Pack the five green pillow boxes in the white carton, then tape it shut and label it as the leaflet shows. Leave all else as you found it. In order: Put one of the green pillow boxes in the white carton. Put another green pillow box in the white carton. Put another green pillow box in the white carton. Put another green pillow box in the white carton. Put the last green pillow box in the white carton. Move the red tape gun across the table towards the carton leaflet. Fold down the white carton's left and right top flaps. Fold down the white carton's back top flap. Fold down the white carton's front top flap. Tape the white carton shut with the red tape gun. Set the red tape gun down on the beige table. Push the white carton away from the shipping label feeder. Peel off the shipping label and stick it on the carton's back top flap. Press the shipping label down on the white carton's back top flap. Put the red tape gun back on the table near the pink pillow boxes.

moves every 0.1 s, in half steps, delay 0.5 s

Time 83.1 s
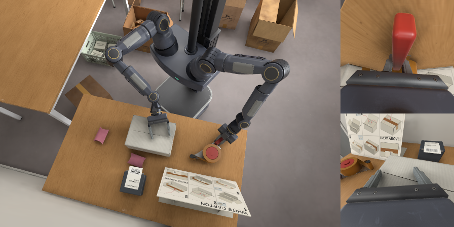C570 R481778314518537409402500481090e416732419 L565804310453580463562500421022e610689367

R500510523 L497416501
L499406502
L500402500
L493406500498502499500
R501512505 L479408499496506495500
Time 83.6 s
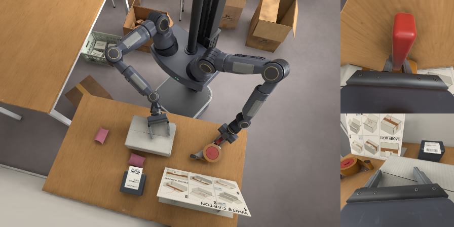C570 R481778315519537409402500479090e415732420 L566801311453580463562500422022e606683368

R501514505 L463410496496512491500
L442418491494520483500
L427424486492526479500
L417426487491528476500
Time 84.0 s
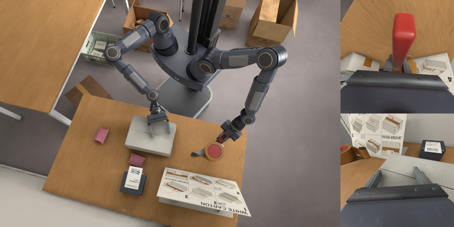C570 R481778316520537409402500478090e415732420 L565782311453581463562500421022e593666375

L417428487491526476500
L414428488491528476500
L416430489491528476500
L413428490491530476500
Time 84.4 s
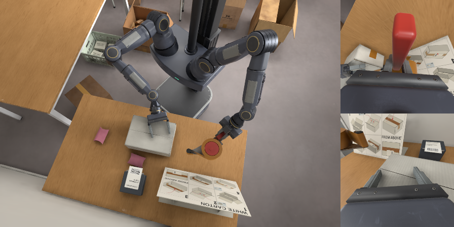C570 R481778316520537409402500478090e415732420 L556764309459585467552492415022e579655383

L414432493490530478500
L409432497487532478500
L410434502485534482500
L406434505482536483500
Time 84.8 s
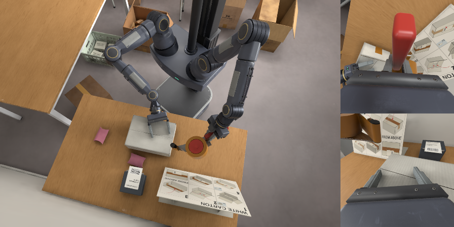C570 R481778316520537409402500478090e415732420 L538749307469590470530480407022e574652387

L406436509482536483500
L405440511482538483500
L402442511481540482500
L396450510479544480500
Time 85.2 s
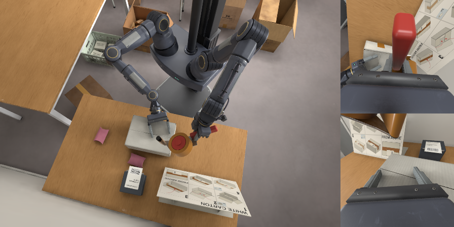C570 R481778316520537409402500478090e415732420 L519735305480593470504470405022e573654383

L393460511477546479500
L394472509475548476500
L398482507475550476500
L401490506475550476500
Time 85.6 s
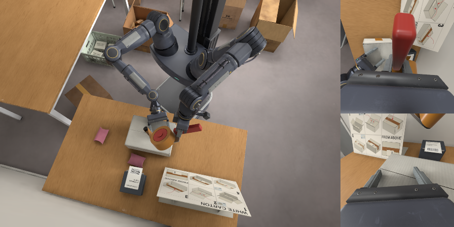C570 R481778316520537409402500478090e415732420 L499723307485592463472461412022e569656373

L403496507474550477500e431528463
L400498512472548476500
L396500517469546477500
L396502529469544477500
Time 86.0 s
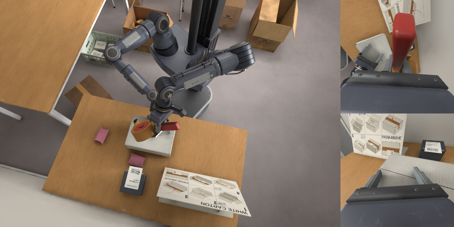C570 R481778316520537409402500478090e415732420 L477716308488587453437456435022e556662361

L399506537470540480500
L401508545470534484500e421522504
L400514550470532484500
L410528549474528482500
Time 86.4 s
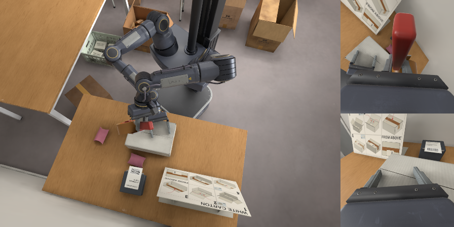C570 R481778316520537409402500478090e415732420 L455716309485580441412462471022e539667355

L419544545477524479500
L440568534484514476500
L461586523489506475500e424554510
L481588512495502481500
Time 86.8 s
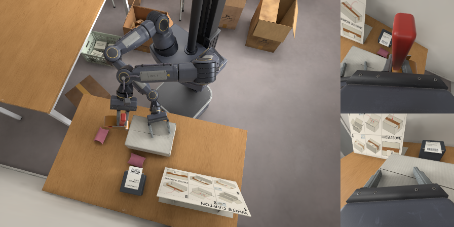C570 R481778316520537409402500478090e415732420 L433718317479567429403474504022e522672356

L495578504498500487500
L506564501498500492500
L508552502
L506528501
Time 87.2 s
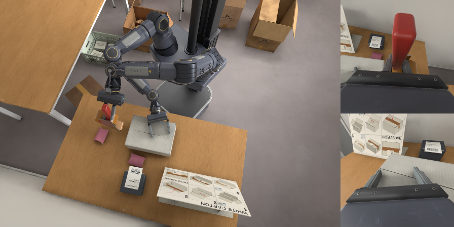C570 R481778316520537409402500478090e415732420 L417730326479560423402493521022e504681360

hold
hold
hold
R500514504 L509498501500506500500
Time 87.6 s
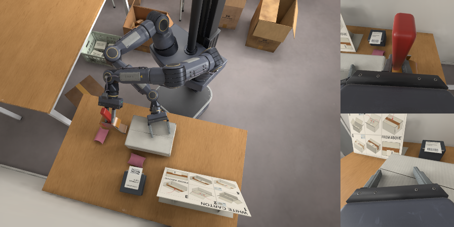C570 R481778316520537409402500478090e415732420 L416746326485560421402503521022e498687360

R497512505 L515500502500510500500
L522500499500508500500
L522498499
L520498498
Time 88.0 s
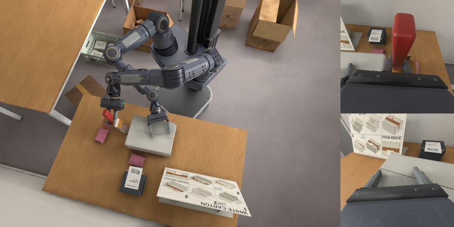C570 R481778316520537409402500478090e415732420 L417749326485560421402503521022e498687360

L518496497
L515498498
hold
hold
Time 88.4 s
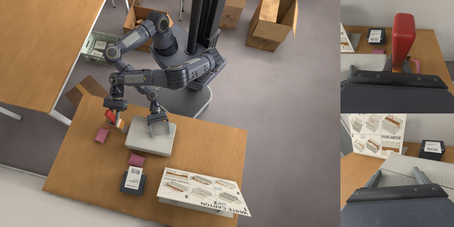C570 R480778316520537409402500478090e415732420 L420749326480560423404502527022e503684358

hold
L508486498e499504497
L508472498
L508464498
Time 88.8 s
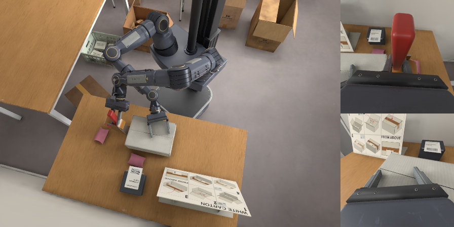C570 R480778317520537409402500479090e414732420 L421749326478560423404500527022e505683357

L507464500
L507464500
L507466500
L507466500
L507466500
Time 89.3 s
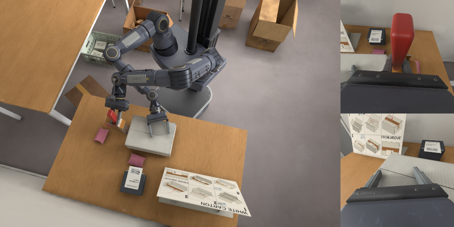C570 R480778317520537409402500479090e414732420 L422746326479560423404500527022e506682357

L508468498499500495500
L512472496499498497500
L516482496501496503500
L521490496502496508500
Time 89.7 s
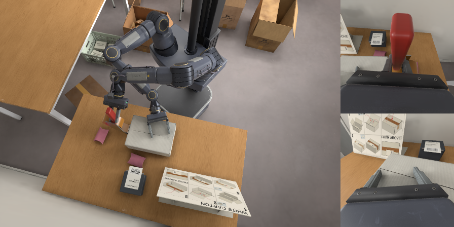C570 R480778317520537409402500478090e414732420 L422739326479560423404500527022e508679358

L530492492502496513500
L541496490502494513500e541488482
L554498488503496514500
L564500487504498516500
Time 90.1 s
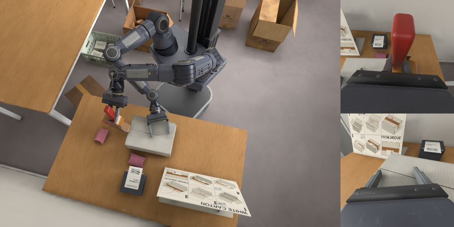C570 R480778317520537409402500478090e414732421 L423733325480560423403501526022e510677359

L569500486505498519500
L571502487505498519500
L567502486502500515500
R501510503 L562504486503500511500
